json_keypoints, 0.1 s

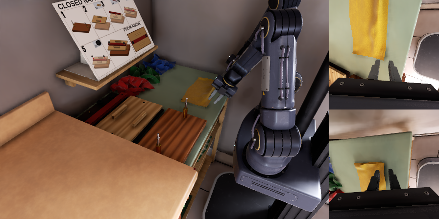R 341 -391 55, 44 0 -90, -90 -1 -44, 22. L 340 -119 55, 43 0 -90, -90 0 -43, 22. Base. Camera 161 797 680, 35 -71 -61, -89 -45 1
{"right": {"points": [288.5, -391.6, 162.7, 360.2, -391.0, 64.2, 322.5, -391.2, 45.7]}, "left": {"points": [287.5, -118.6, 163.3, 320.8, -118.9, 46.1, 358.6, -118.7, 64.3]}, "base": [0.0, 0.0, 0.000]}

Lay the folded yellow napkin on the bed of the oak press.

{"right": {"points": [298.1, -390.8, 183.7, 359.2, -391.1, 78.3, 319.8, -391.1, 63.8]}, "left": {"points": [297.5, -117.7, 182.7, 319.5, -118.5, 62.9, 358.8, -118.3, 77.5]}, "base": [-0.1, 0.1, 0.000]}
